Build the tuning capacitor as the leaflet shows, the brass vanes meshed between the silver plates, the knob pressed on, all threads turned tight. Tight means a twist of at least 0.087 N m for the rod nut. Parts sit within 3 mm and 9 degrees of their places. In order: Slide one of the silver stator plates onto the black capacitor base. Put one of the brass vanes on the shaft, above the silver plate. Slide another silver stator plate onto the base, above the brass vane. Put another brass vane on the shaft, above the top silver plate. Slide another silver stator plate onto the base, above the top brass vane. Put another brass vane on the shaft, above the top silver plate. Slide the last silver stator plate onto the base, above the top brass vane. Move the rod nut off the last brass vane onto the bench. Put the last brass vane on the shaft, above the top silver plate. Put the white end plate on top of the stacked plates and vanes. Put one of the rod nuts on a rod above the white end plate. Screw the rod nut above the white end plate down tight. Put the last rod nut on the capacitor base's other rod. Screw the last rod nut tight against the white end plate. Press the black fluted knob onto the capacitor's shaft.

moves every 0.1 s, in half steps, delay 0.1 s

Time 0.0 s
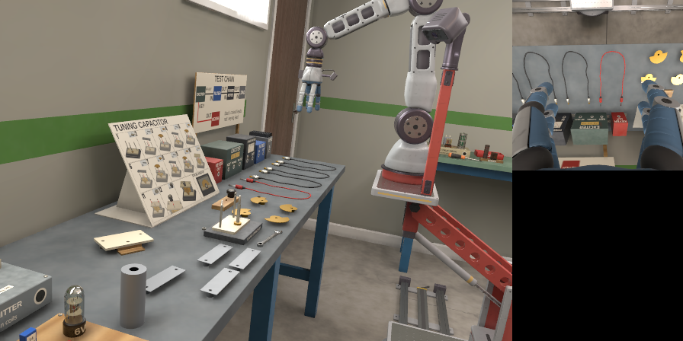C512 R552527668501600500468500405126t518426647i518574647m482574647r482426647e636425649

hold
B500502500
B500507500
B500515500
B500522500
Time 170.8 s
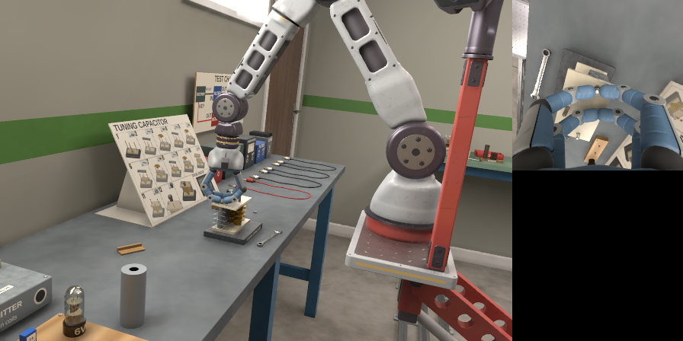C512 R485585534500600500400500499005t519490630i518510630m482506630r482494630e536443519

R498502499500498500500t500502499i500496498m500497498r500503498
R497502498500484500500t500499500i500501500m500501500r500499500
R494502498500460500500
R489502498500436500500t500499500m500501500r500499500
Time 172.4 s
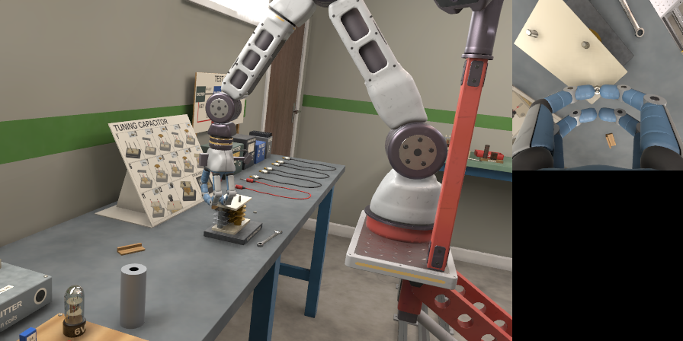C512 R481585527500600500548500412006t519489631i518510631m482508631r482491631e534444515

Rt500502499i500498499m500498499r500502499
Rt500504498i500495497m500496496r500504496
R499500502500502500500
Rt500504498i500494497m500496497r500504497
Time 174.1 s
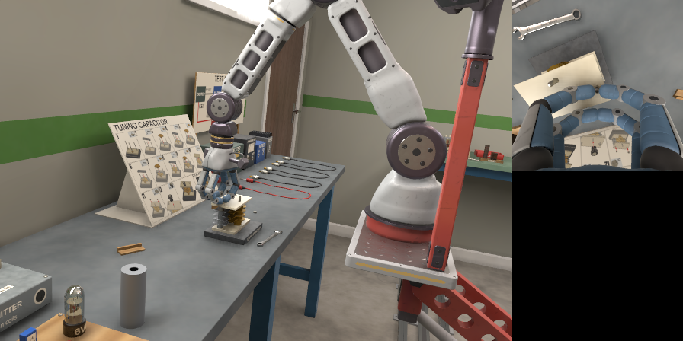C512 R482585533500600500431500428004t519490630i518510631m482506629r482494629e534444518

R514502507500602500500t500510494i500483489m500486491r500514491
R514502504500592500500
R513502502499576502500t500511493i500481488m500485490r500515490
R507502500500546500500
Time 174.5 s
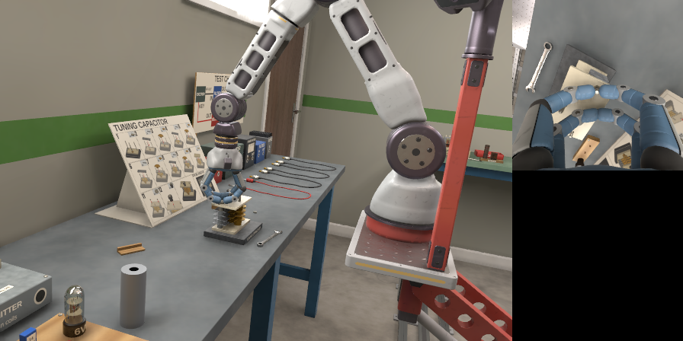C512 R484585534500600500401500489004t519490630i518510631m482506629r482494629e535443519

R503502499500516500500t500509495i500485491m500488492r500512492
R500502500500496500500t500503498i500494497m500495497r500505497
R498502499500484500500t500499500i500501500m500500501r500500501
R494502498500460500500m500501500r500499500
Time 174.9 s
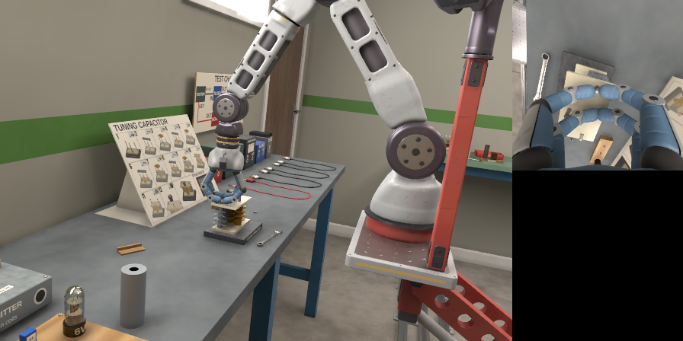C512 R485585534500600500400500500005t519489630i518510631m482506630r482494629e536443519

R491502499500436500500t500498500m500501500r500499500
R488500497503414499500i500502500m500501499r500499499
R486500493503402499500t500496500i500504500m500503499r500497499
R488500489500396500500t500496500i500506500m500507500r500493500
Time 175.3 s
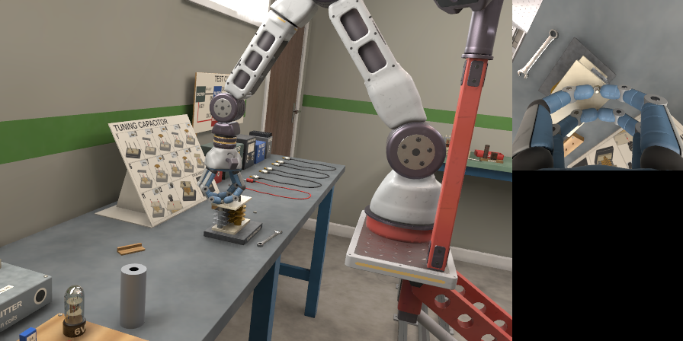C512 R483585533500600500412500452008t519488630i518512631m482507630r482492630e535444518

R488500489500394500500t500497500i500504500m500507501
R490500486500394500500i500502500m500506501r500495501
R494500484500394500500t499504500i500498500m500498501r500501501
R498500484502394501500t499507500i500495500m500496500r500504501
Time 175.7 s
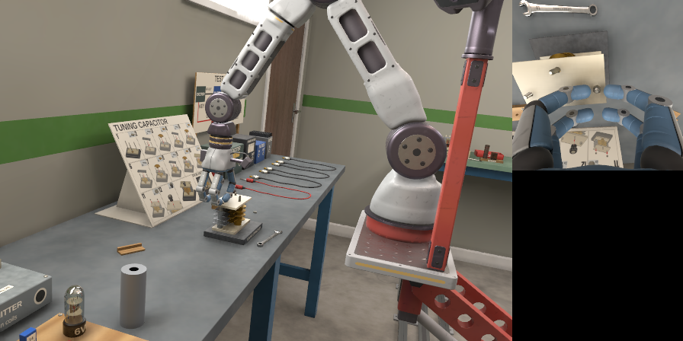C512 R481585531500600500470500405016t519484630i518516631m482514630r482486630e534444517

R501500484502396501500i500495500m500495500
R503500485500408500500t500505500i500495500m500495500r500505500
R503500488500426500500t500499500i500495500m500495500r500505500
R503502492500458500500i500495500m500495500r500505500
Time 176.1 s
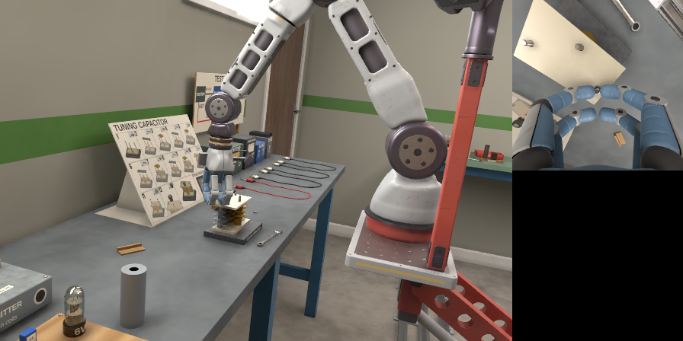C512 R481585528500600500539500408005t518490631i518511631m482509631r482491631e534444516

R501502498500490500500t500502498i500496498m500497498r500504498
R499502502500508500500t500504498i500496497m500496497r500504497
R498502503500516500500
R498502506500536500500t500505498i500495497r500504497
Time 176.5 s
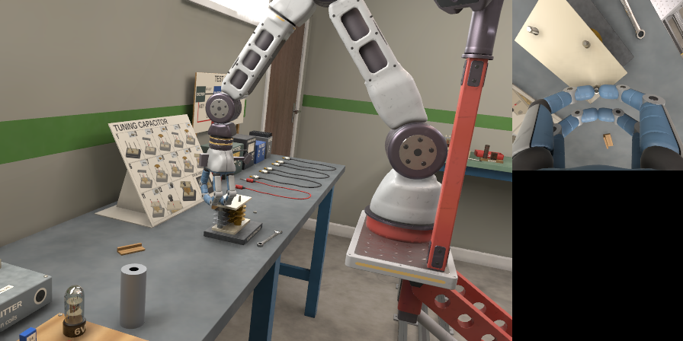C512 R481585527500600500546500411005t518489630i518510631m482506630r482494630e534444515

R496500509500562500500m500496498
R498500513500584500500
R499502516500598500500i500493497m500495498r500505498
R502502516499604502500
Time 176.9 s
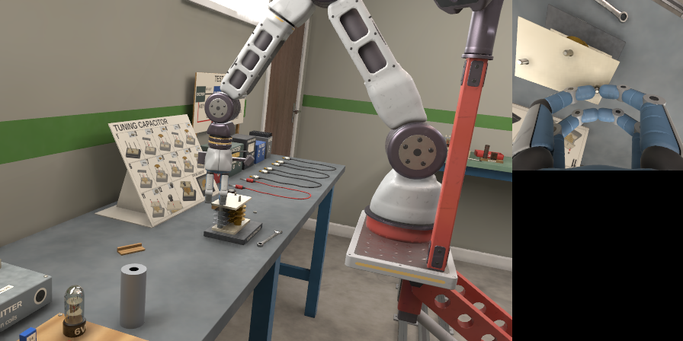C512 R480585530500600500500500400005t518490630i518510631m482506630r482494630e534444516

R504502515499604502500t500505497i500491495m500494496r500506496
R510502514500604500500
R511502512498604499500t500507496i500490494m500492495r500508495
R513502509498606499500
